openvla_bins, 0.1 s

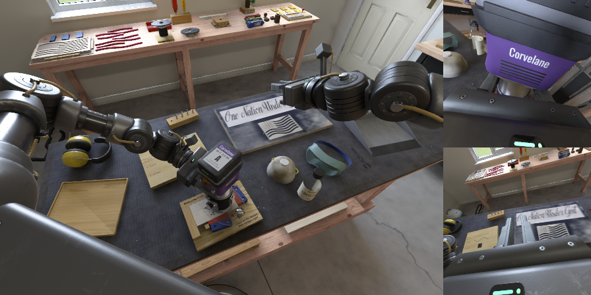R 161 -172 583, -39 -35 85, 90 -33 28, 17. L 1 108 593, 82 56 -14, -53 65 -55, 61. Base. Head 20 50. Camera 669, 0 -64 -77

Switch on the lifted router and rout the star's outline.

128 128 128 128 128 128 40 128 129 127 128 128 128 119 128 128 128 128 128
